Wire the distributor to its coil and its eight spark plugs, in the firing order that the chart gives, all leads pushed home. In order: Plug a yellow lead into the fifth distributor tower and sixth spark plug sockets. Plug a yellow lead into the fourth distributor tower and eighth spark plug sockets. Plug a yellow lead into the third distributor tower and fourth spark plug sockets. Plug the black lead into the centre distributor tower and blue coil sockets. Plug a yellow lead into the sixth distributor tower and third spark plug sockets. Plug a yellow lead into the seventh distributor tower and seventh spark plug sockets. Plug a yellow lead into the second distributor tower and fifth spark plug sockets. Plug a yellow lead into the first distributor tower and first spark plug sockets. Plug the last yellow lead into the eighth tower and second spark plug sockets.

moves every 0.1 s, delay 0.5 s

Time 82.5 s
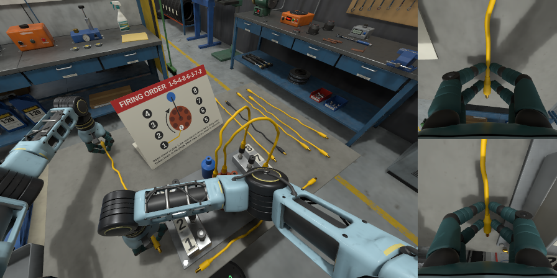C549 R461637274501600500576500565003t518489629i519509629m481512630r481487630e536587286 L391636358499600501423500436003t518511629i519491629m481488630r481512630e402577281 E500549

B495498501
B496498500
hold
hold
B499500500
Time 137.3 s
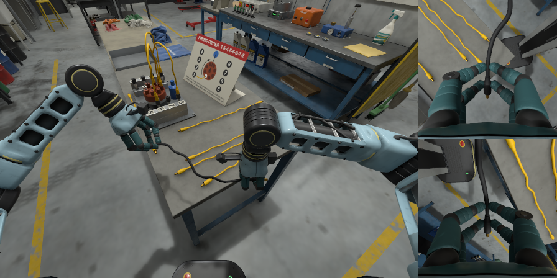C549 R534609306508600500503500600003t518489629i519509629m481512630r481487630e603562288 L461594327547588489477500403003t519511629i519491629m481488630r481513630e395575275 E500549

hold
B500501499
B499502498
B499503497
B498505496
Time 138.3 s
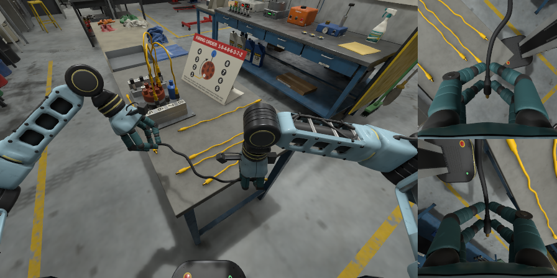C549 R534609306508600500503500600003t518489629i519509629m481512630r481487630e603562288 L461594327547588489477500403003t519511630i519491629m481488630r481513630e395575275 E500549

B497510493
Lr500466478 B497510492
B497510492
B497509493
B497508494
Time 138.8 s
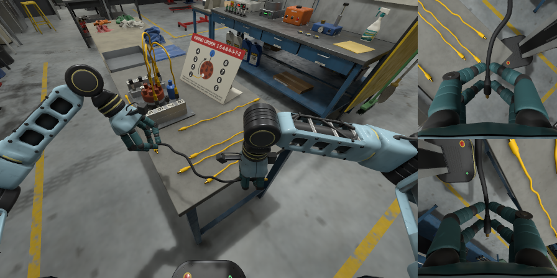C549 R534609306508600500503500600003t518489629i519509629m481512630r481487630e603562289 L461594327547588489477500403003t519511630i519491629m481488630r481513630e395575275 E500549

B497508494
B497507494
B498506495
B499504497
B499502498
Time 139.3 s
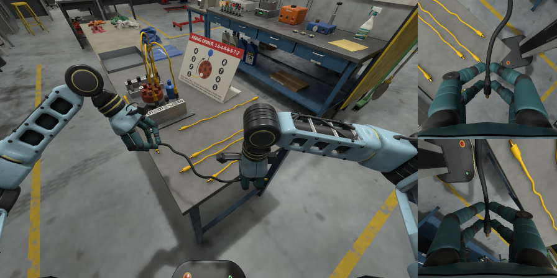C549 R534609306508600500503500600003t518489629i519509629m481512630r481487630e604562289 L461594327547588489477500403003t519511630i519491629m481488630r481513630e396575275 E500549

hold
B500501499
B499503498
B498506496
B497508494
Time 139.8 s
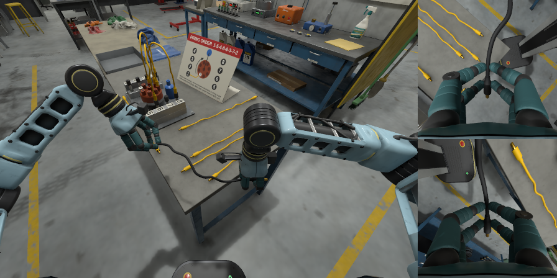C549 R534609306508600500503500600003t518489629i519509629m481512630r481487630e604562289 L461594328547588489477500403003t519511630i519491629m481488630r481513630e395575275 E500549

B497510492
B496512491
B496513489
B495514488
B495515488
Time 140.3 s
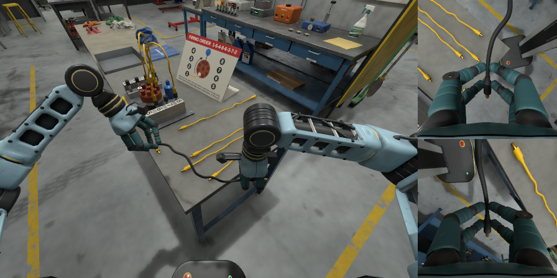C549 R534609306508600500503500600003t518489629i519509629m481512630r481487630e603562288 L461594327546588489477500403003t519511630i519491629m481488630r481513630e395575275 E500549

B494516488
B494516487
B495516487
B495515488
B495515489
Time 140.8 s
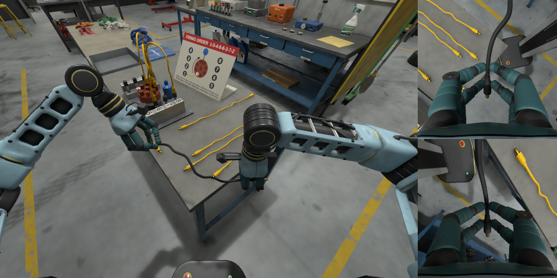C549 R534609306508600500503500600003t518489629i519509629m481512630r481487630e603562288 L461594327547588489477500403003t519511630i519491629m481488630r481513630e395575275 E500549

B495514489
B496512490
B497510492
B497508494
B498506495
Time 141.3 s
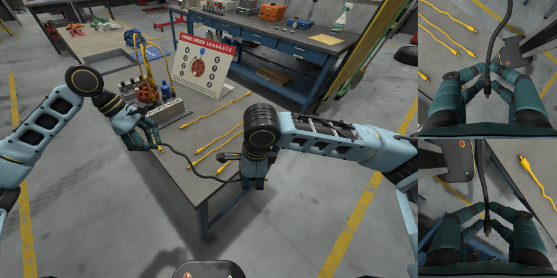C549 R534609306508600500503500600003t518489629i519509629m481512630r481487630e604562289 L461594328547588489477500403003t519511630i519491629m481488630r481513630e396575275 E500549

B499504497
hold
B501505497
B502512493
B504522487
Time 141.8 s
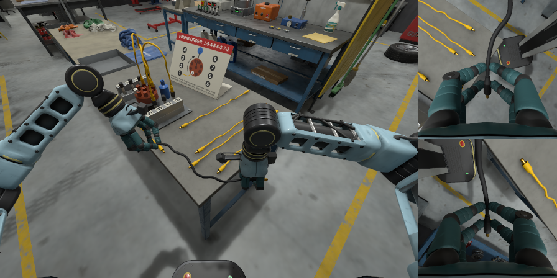C549 R534609306508600500503500600003t518489629i519509629m481512630r481487630e604562289 L461594328547588489477500403003t519511630i519491629m481488630r481513630e396575275 E500549

B507531483
B509539478
B510546474
B511552470
B513557467
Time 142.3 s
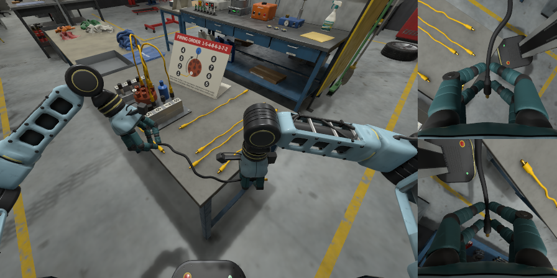C549 R533609306508600500503500600003t518489629i519509629m481512630r481487630e602562289 L460594328546588489477500403003t519511630i519491629m481488630r481513630e394575275 E500549

B514561465
B515564464
B515565463
B515564463
B514562464
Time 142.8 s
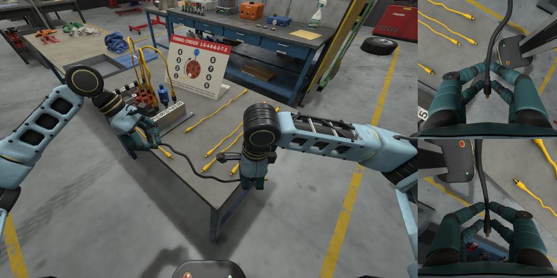C549 R534609306508600500503500600003t518489629i519509629m481512630r481487630e605562289 L461594328547588489477500403003t519511630i519491629m481488630r481513630e397575274 E500549

B513559466
B513555469
B511550472
B509543476
B508535480
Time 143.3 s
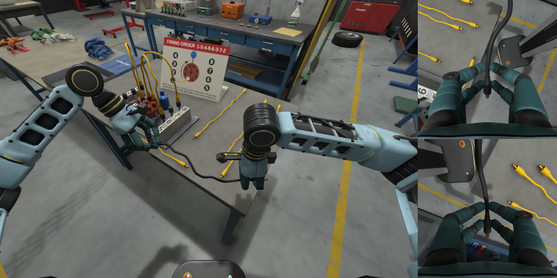C549 R534609306508600500503500600003t518489629i519509629m481512630r481487630e606562289 L461594328547588489477500403003t519511630i519491629m481488630r481513630e398575273 E500549

B506527484
B504518489
B502509495
hold
hold
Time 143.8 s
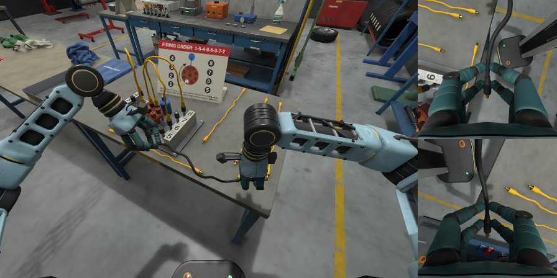C549 R534608306509600500503500600003t518489629i519509629m481512630r481487630e606562288 L461594327547588489477500403003t519511630i519491629m481488630r481513630e398575274 E500549

B500501499
hold
B500503499
B501504498
B501504497
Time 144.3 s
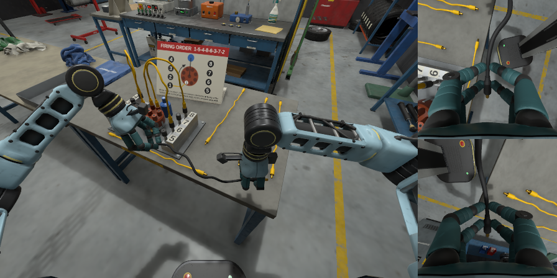C549 R534609306508600500503500600003t518489629i519509629m481512630r481487630e604562288 L461594327547588489477500403003t519511630i519491629m481488630r481513630e395575275 E500549

B501504497
B501505498
B501506497
B501506496
B501507496
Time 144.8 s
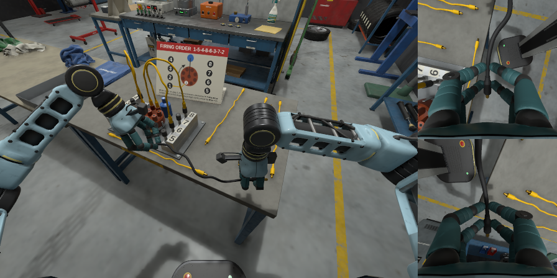C549 R534609306508600500503500600003t518489629i519509629m481512630r481487630e603562289 L461594328547588489477500403003t519511630i519491629m481488630r481513630e395575275 E500549

B501507496
B502508496
B502508496
B502508495
B502509495
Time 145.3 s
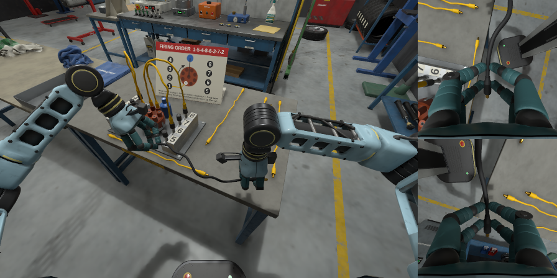C549 R534609306508600500503500600003t518489629i519509629m481512630r481487630e603562288 L461594327547588489477500403003t519511630i519491629m481488630r481513630e395575275 E500549

B502510495
B502510494
B502510494
B502510494
B502510494
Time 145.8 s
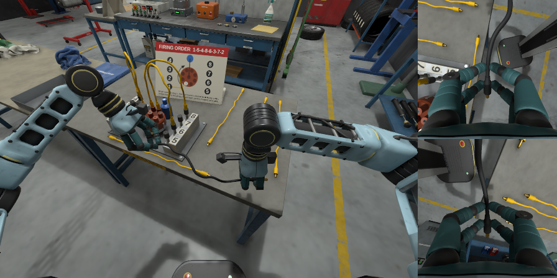C549 R534609306508600500503500600003t518489629i519509629m481512630r481487630e603562288 L461594327547588489477500403003t519511630i519491629m481488630r481513630e395575275 E500549

B502510494
B502511494
B502511494
B502511494
B502511494
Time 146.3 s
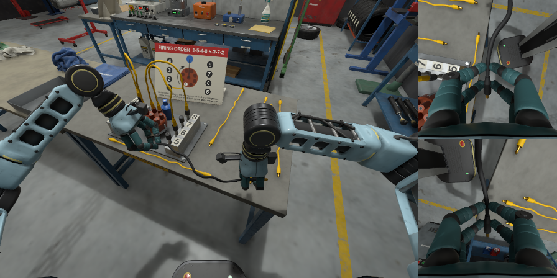C549 R534609306508600500503500600003t518489629i519509629m481512630r481487630e604562288 L461594327547588489477500403003t519511630i519491629m481488630r481513630e395575275 E500549

B502511494
B502511494
B502511494
B502511493
B503511494
